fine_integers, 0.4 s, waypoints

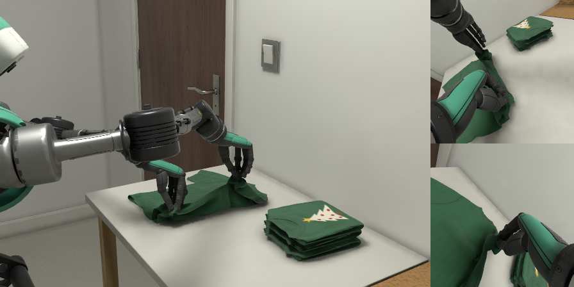R 706 -69 103, 14 -11 -98, 98 13 13, 0, tips 14 39 124, 21 51 126, 4 49 125, -13 47 122, -27 49 109. L 508 -76 54, 0 -25 -97, -99 10 -3, 0, tips 16 -37 125, 22 -51 126, 6 -52 126, -13 -47 122, -28 -49 109. Base. Camera -24 -1119 593, 51 81 -30, 85 -53 1
70636,-6897,10337,19663,22177,185,0,1439,3923,12373,2085,5051,12563,432,4866,12472,-1269,4664,12185,-2731,4906,10922,50819,-7641,5428,19810,-22011,2788,0,1576,-3723,12488,2182,-5109,12592,597,-5173,12605,-1264,-4677,12171,-2784,-4853,10930,0,0,0

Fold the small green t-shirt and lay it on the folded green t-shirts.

70645,-4392,9068,18322,23038,138,0,1976,7285,10589,1909,2994,11553,525,3964,11921,-1268,4658,12185,-2797,4940,10915,50864,-6420,5093,19620,-21798,3111,0,2020,-7363,10622,1856,-2989,11581,522,-4122,12040,-1263,-4668,12170,-2775,-4850,10930,16,28,3
